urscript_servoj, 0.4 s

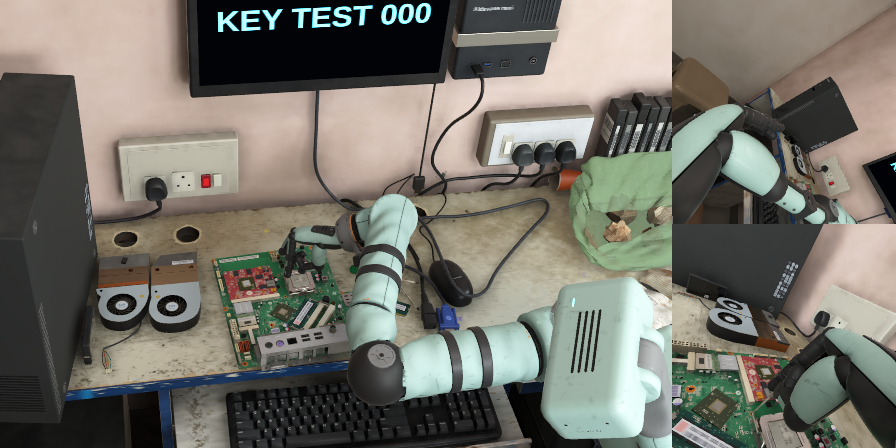R joints 116 16 99 121 11 -121 -20, 561 -515 57, 45 13 -88, 75 -59 30, 0, tips 18 37 67, 15 38 104, 5 37 62. L joints 49 80 7 143 81 -34 145, 485 105 238, -2 -99 17, -97 6 25, 81, tips 13 10 103, 18 -89 104, 3 -89 105. Torso joints 27. Camera 787 639 1227, -19 -72 -67, -98 19 7
servoj([2.0193, 0.2846, 1.7229, 2.1044, 0.1865, -2.1162, -0.3406]) # right
rq_move(255) # right
set_thumb([0.018, 0.037, 0.067]) # right
set_index([0.015, 0.038, 0.104]) # right
set_middle([0.005, 0.037, 0.062]) # right
servoj([0.8485, 1.3906, 0.1270, 2.4953, 1.4083, -0.5921, 2.5388]) # left
rq_move(0) # left
set_thumb([0.013, 0.010, 0.103]) # left
set_index([0.018, -0.089, 0.104]) # left
set_middle([0.003, -0.089, 0.105]) # left
set_torso([0.027])

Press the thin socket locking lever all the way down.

servoj([1.9620, 0.3491, 1.7649, 2.0211, 0.2303, -2.0867, -0.3658]) # right
set_thumb([0.018, 0.038, 0.068]) # right
set_index([0.015, 0.039, 0.105]) # right
